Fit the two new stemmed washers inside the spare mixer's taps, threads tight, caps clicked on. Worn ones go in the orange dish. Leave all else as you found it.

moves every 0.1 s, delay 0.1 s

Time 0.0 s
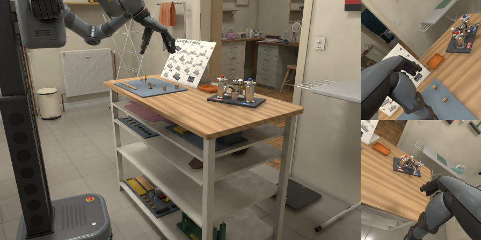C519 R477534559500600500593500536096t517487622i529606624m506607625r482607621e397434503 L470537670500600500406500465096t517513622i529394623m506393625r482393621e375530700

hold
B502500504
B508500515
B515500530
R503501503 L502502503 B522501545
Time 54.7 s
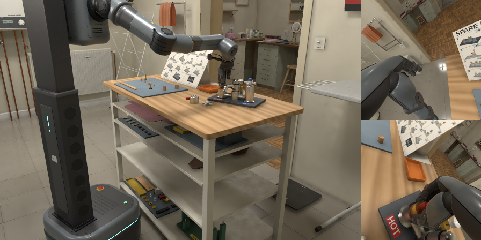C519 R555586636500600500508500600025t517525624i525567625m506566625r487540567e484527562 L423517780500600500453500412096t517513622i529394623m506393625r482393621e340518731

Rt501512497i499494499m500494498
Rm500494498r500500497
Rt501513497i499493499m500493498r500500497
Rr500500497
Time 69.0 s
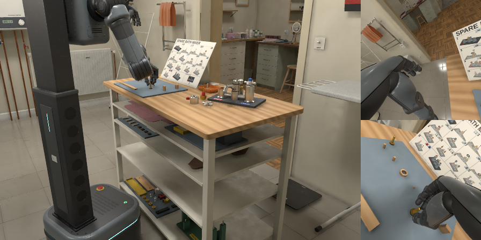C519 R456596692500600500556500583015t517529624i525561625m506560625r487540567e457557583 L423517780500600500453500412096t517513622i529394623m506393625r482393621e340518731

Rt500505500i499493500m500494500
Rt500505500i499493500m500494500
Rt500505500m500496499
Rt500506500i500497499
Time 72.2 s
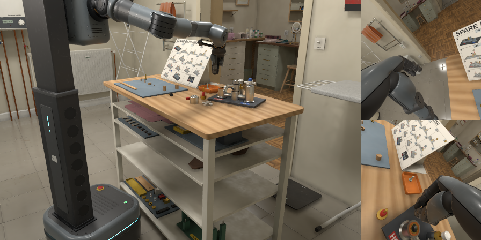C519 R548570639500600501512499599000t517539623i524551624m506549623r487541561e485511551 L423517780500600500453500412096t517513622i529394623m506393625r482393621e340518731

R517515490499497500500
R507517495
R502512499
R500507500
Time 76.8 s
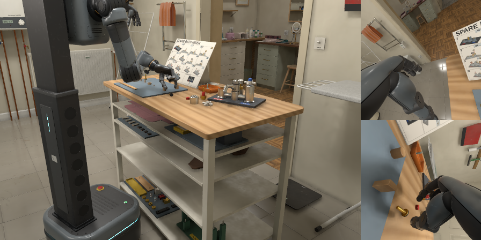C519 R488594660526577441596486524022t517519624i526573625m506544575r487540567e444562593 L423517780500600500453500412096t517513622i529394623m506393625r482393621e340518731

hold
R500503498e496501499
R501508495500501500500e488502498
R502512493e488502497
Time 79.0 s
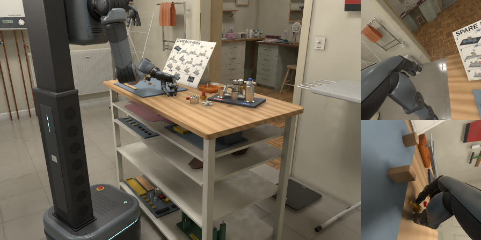C519 R489604656525576441596486523009t516529624i525565626m506544575r487540567e440563590 L423517780500600500453500412096t517513622i529394623m506393625r482393621e340518731

Rt500503500i499493499
Rt501504498i499492497m500500499r500500499
Rt501505498i499491497m500500497r500500497
Rt501508498i499490497
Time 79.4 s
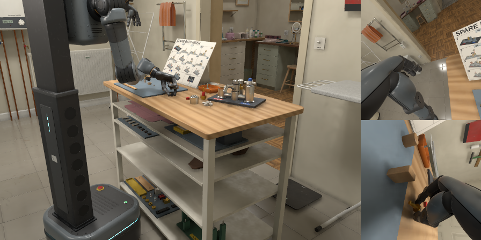C519 R489603656525576441596485523005t516531624i525562626m506544575r487540567e440563590 L423517780500600500453500412096t517513622i529394623m506393625r482393621e340518731

Ri499491498m500500497r500500497
Rt502507499m500500497r500500497
Rm500500497r500500497
hold
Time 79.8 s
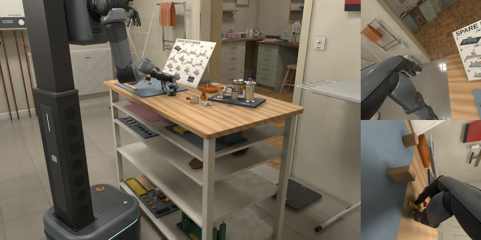C519 R489603656526576441596485523004t516532624i525562626m506544571r487540563e440563590 L423517780500600500453500412096t517513622i529394623m506393625r482393621e340518731

Ri499491497m500500497r500501498
R499496499
R499488499
R499482501502500502500i500493498
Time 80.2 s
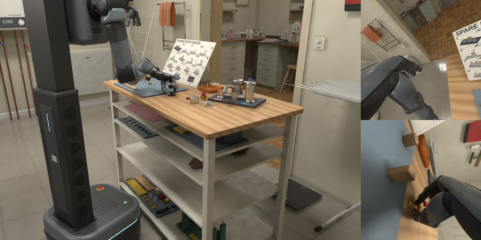C519 R489603655525576441596486523005t516531624i525561626m506544568r487541560e440563589 L423517780500600500453500412096t517513622i529394623m506393625r482393621e340518731

R497483502505499504500t502506498m500500501
R493488502509498506500r500500501
R491494502512497508500
R490498502514497509500
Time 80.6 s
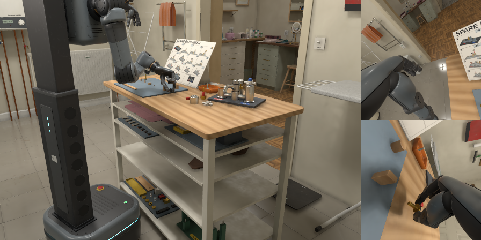C519 R487597656522582447597489523005t516531624i525561626m506544568r487541560e439563587 L423517780500600500453500412096t517513622i529394623m506393625r482393621e340518731

R490499503514497509500
R490499503514497510500
R490499503515497510500
R490500503515497509500e491497481
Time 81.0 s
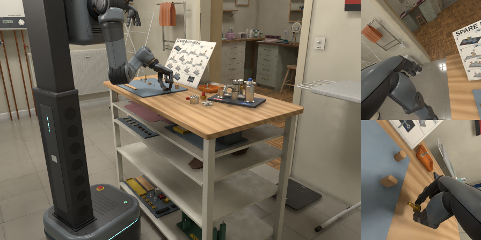C519 R482596658511594467596498527005t516531624i525561626m506544568r487541561e434562580 L423517780500600500453500412096t517513622i529394623m506393625r482393621e340518731

R491500502515497509500
R491500502514497510500
R490500503514497510500
R490500503515497510500
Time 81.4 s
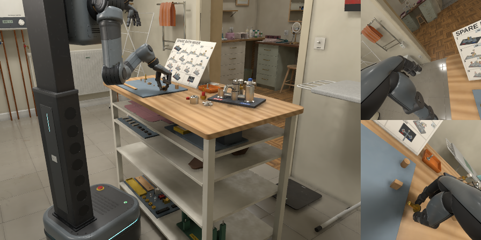C519 R478596660498599489595506532005t516531624i525561626m506544568r487541561e429561572 L423517780500600500453500412096t517513622i529394623m506393625r482393621e340518731

R490500502515497510500
R491500502515497509500
R491501503515497509500
R491501503515497510500
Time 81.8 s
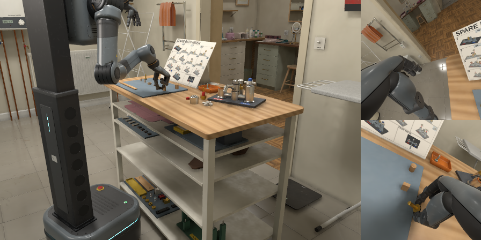C519 R473596662483598511592511538005t516531624i525561626m506544568r487541561e424558564 L423517780500600500453500412096t517513622i529394623m506393625r482393621e340518731

R490501503515497510500
R490501503514497510500
R490501503515497510500
R490502503515497509500e501491483
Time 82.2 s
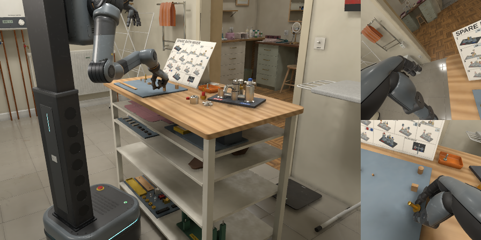C519 R468596665468590531588515546005t516531624i525561626m506544568r487541561e420555558 L423517780500600500453500412096t517513622i529394623m506393625r482393621e340518731

R491502502515497509500e505491483
R492502502514497510500e506491486
R492502502514497509500e508492487
R494506501510498506500e507495491
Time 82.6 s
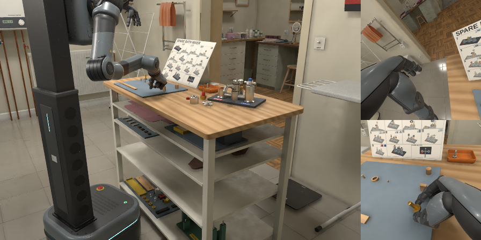C519 R463596667454575547583516554005t516531624i525561626m506544568r487541561e421552551 L423517780500600500453500412096t517513622i529394623m506393625r482393621e340518731

R497512501504499503500e503499498
R498511501
hold
hold
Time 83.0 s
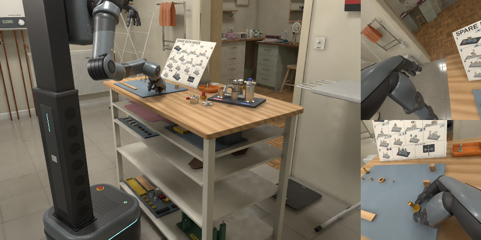C519 R461600667449568553581516557005t516531624i525561626m506544568r487541561e423550549 L423517780500600500453500412096t517513622i529394623m506393625r482393621e340518731

hold
hold
R500502500499500499500
R500504500498500498500
R500504500498500498500
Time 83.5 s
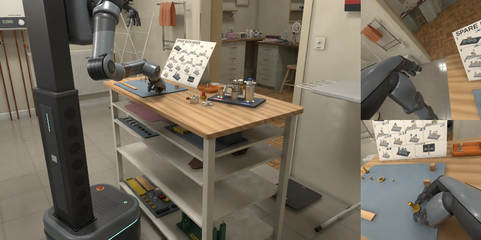C519 R461601667450569552581516557005t516531624i525561626m506544568r487541561e422551550 L423517780500600500453500412096t517513622i529394623m506393625r482393621e340518731

R500504500
R500503500
R500503500
R500503500
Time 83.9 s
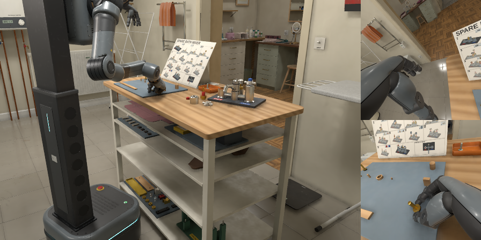C519 R461602667451570551581516557005t516531624i525561626m506544568r487541561e422551550 L423517780500600500453500412096t517513622i529394623m506393625r482393621e340518731

R500500500
hold
R500500500
hold
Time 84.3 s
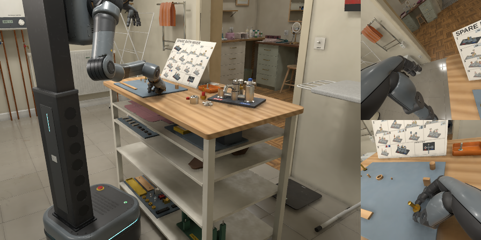C519 R461602667451571551581516557005t517530624i525560626m506544568r487541561e422551550 L423517780500600500453500412096t517513622i529394623m506393625r482393621e340518731

hold
hold
Rt501504500i500496499
Rt500501500i500499500
Rt500499500i500501500
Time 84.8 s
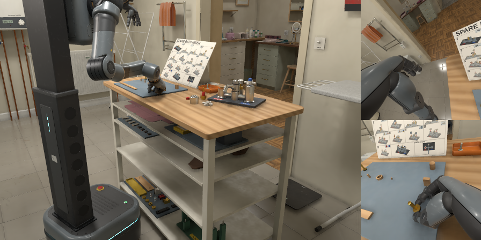C519 R461602667451571551581516557006t517530624i525561626m506544568r487541561e422551550 L423517780500600500453500412096t517513622i529394623m506393625r482393621e340518731

Rt500498500i500501500
Rt500498500i500502500
Rt500498500i500503500
Rt500494499i501510499m500500502r500500502
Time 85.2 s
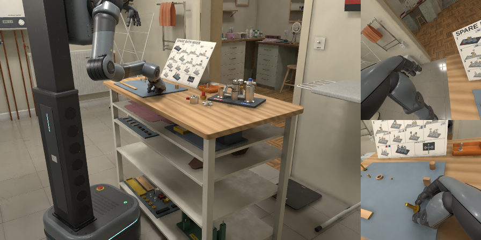C519 R461602667451571551581516557009t516528624i525562626m506544568r487541561e422551550 L423517780500600500453500412096t517513622i529394623m506393625r482393621e340518731

Rt501489500i502516499m500500504r500499504
Ri502517498m500500505r500499504
Rt500495500i501513499m500500504r500499503
Ri501508499r500500502
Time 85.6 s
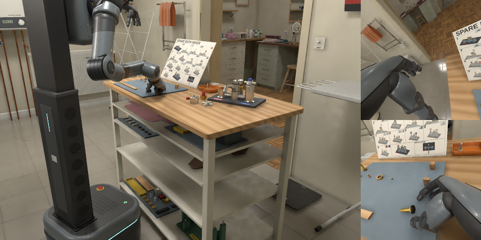C519 R461602667451571551581516557026t517518624i526577624m506544573r487540565e422551550 L423517780500600500453500412096t517513622i529394623m506393625r482393621e340518731

Ri501503500m500500502
Ri500501500m500500501
Ri500499501
Ri500498501
Ri500497501
Ri499496501
Ri499495501
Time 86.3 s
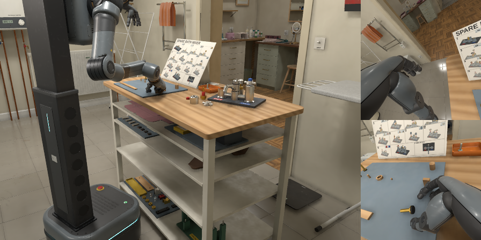C519 R462602667451571551581515556028t517517624i527580625m506544575r487540566e422551550 L423517780500600500453500412096t517513622i529394623m506393625r482393621e340518731

Ri499495500
R499497500t500502500
R499487500t501504499i500496499
R499480502498500498500t501513498i499488498m500500498r500500498
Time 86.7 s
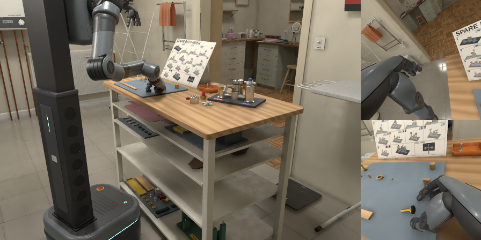C519 R461601667451571551581516557024t517518624i526575625m506544575r487540566e422551550 L423517780500600500453500412096t517513622i529394623m506393625r482393621e340518731

R497483503495500495500t502521495i499480495m500500497r500500497
R496488504492499492500t500500501i500499500m500500501r500500501
R497493504489499489500t499490502i501509502m500500502
R498495504487499487500
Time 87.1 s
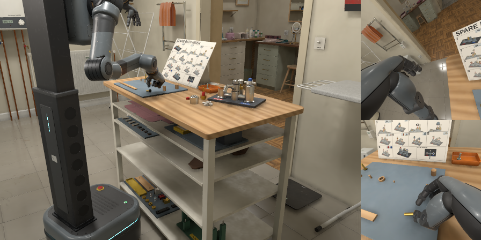C519 R460595668458579544582513556008t518530622i525564623m506544574r487540565e419552552 L423517780500600500453500412096t517513622i529394623m506393625r482393621e340518731

R497497504487500487500
R496498504487500487500
R496498503487499487500i500501500
R496498504487499487500
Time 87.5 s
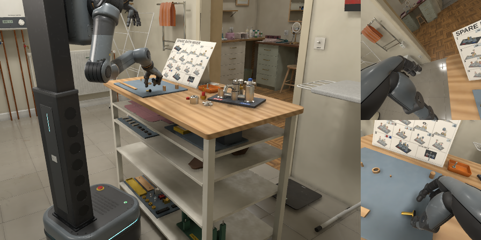C519 R460594669475593527584508553022t517520624i526572625m506544575r487540567e417555559 L423517780500600500453500412096t517513622i529394623m506393625r482393621e340518731

R496499504487499487500
R497498504487499487500e512507514
R497499504487499487500e523507513
R497500503487499487500e520507515
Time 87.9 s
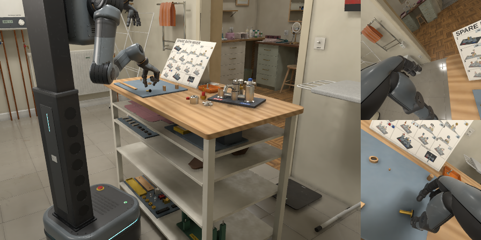C519 R459593670494600507584501553022t517520624i526573625m506544575r487540567e419558566 L423517780500600500453500412096t517513622i529394623m506393625r482393621e340518731

R496500504487499487500
R495500504487499487500
R495500504487499487500e499505522
R496500504487500487500e497504522
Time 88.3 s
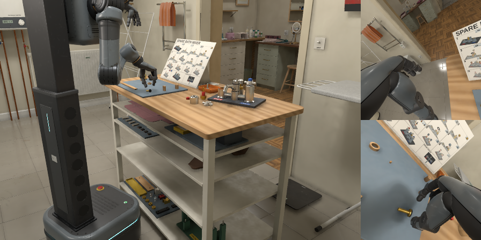C519 R458593671514598487584495555022t517520624i526573625m506544575r487540567e425561573 L423517780500600500453500412096t517513622i529394623m506393625r482393621e340518731

R496501505487500487500
R496501504487499487500
R496501503487499487500
R497501503487499487500
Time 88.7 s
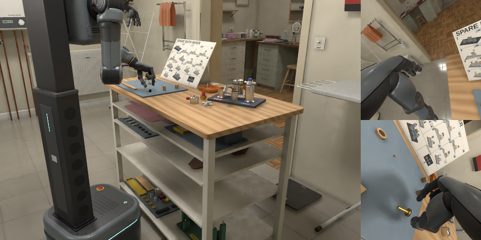C519 R457593672533589469582489557022t517520624i526573625m506544575r487540567e425563583 L423517780500600500453500412096t517513622i529394623m506393625r482393621e340518731

R496502504487499487500
R496502504487500487500
R497502503487500487500
R498502502488499488500
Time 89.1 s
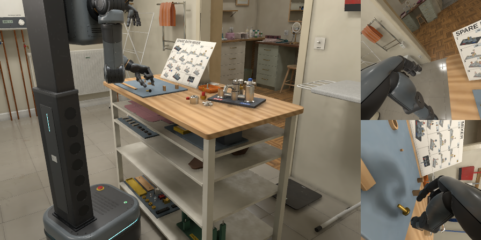C519 R456594673550572453579484560022t517520624i526573625m506544575r487540567e426563592 L423517780500600500453500412096t517513622i529394623m506393625r482393621e340518731

R498502502488499488500
R498504502490500490500
R497506502494500494500
R498507501497500498500
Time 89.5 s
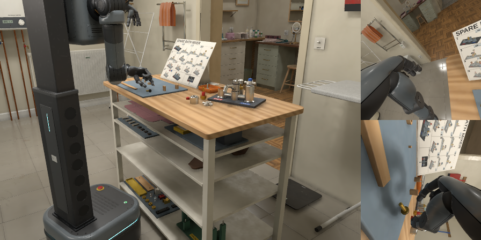C519 R455595674561554442576482563022t517520624i526573625m506544575r487540567e427563599 L423517780500600500453500412096t517513622i529394623m506393625r482393621e340518731

hold
R500501500500500500500
hold
hold
R502504498
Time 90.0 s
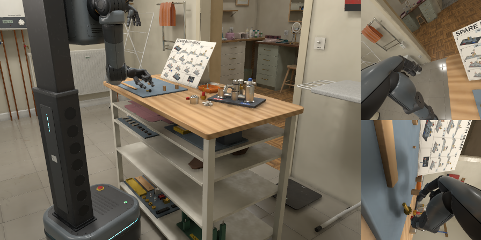C519 R455596674562553442575482563022t517520624i526573625m506544575r487540567e426563600 L423517780500600500453500412096t517513622i529394623m506393625r482393621e340518731

R504508495500501500500
R505509494
R505509495501501500500
R504509496
